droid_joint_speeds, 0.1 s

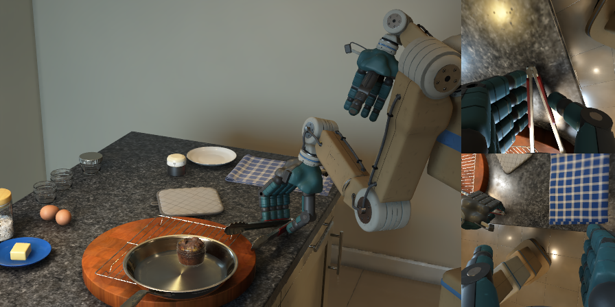R joints 55 1 69 34 -111 73, 623 7 281, -1 42 -91, 73 -62 -30, 156, tips 0 -96 181, 43 93 184, 14 93 184, -14 93 184, -43 93 184. L joints 10 3 99 -14 -102 20, 469 319 42, 11 28 -95, -92 -33 -20, 34, tips 0 30 179, 43 -30 182, 14 -30 182, -14 -30 182, -43 -30 182. Torso joints 732. Camera -1079 1159 908, 86 -37 -36, -39 -92 2

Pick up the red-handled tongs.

[0.00, 0.00, 0.00, 0.00, 0.00, 0.00, 0.00, 0.000, 0.000, 0.000, 0.000, 0.000, 0.000, 0.000, 0.000, 0.000, 0.000, 0.000, 0.000, 0.000, 0.000, 0.000, 0.04, 0.01, 0.23, 0.00, -0.26, -0.05, 0.78, 0.000, 0.000, 0.000, 0.000, 0.000, 0.000, 0.000, 0.014, 0.001, 0.000, 0.000, 0.000, 0.000, 0.000, 0.000, 0.000]
